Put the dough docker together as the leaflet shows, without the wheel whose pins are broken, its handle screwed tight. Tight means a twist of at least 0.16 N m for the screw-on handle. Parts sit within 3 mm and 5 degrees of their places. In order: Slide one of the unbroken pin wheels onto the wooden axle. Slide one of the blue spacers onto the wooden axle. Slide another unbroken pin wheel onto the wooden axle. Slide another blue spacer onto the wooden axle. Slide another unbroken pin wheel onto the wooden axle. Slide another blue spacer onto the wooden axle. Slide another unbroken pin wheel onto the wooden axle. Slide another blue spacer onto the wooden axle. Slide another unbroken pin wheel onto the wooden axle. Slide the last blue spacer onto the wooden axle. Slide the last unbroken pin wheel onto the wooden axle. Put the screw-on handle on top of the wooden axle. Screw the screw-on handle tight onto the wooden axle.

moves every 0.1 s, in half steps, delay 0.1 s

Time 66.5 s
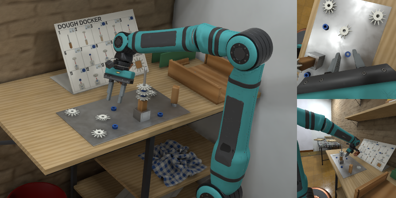C528 R486739679485591462407500536038

R501536502
R502540500
R502536499
R500524498
hold
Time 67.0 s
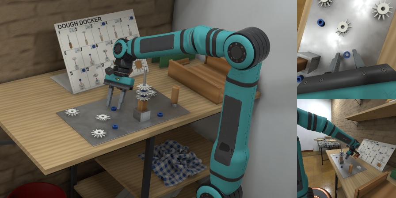C528 R486747680485591462407500536038

hold
hold
R502498500500502500462
hold
hold
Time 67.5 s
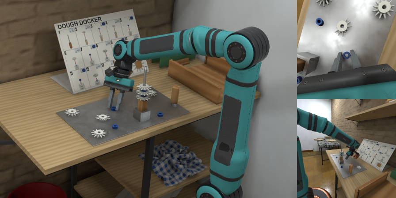C528 R486748680485591462407500537021

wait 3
R502484499
R502466499
R505436497
R510414494
R517392492
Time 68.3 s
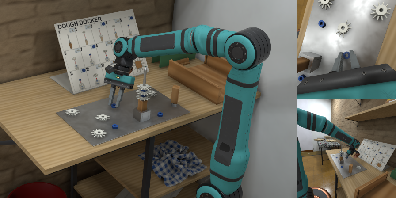C528 R486743680485591462407500537021

R523382489
R528378486
R533378485
R540382481
R547384479
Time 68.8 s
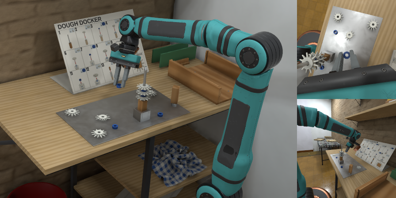C528 R491718677485591462407500537021

R555388477
R562392474
R569408470
R573428465
R567460470
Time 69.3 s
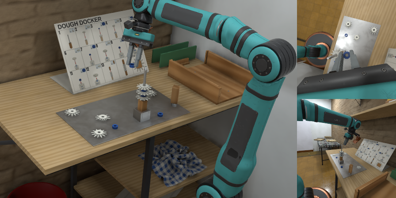C528 R503694672485591462407500537021

R554486474500498500500
R535502484
R521506491
hold
hold
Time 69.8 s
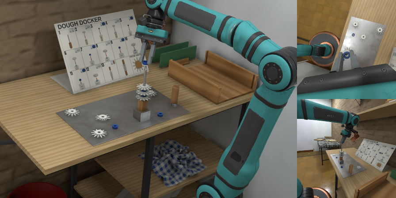C528 R513690668485591462407500537021

hold
R501502496
R501504496
R501512496
R500516498
R502520499
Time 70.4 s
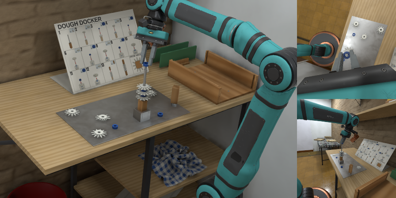C528 R514691667485591462407500537021

R502522499
R502530499
R500540498
R500554498
R500564498
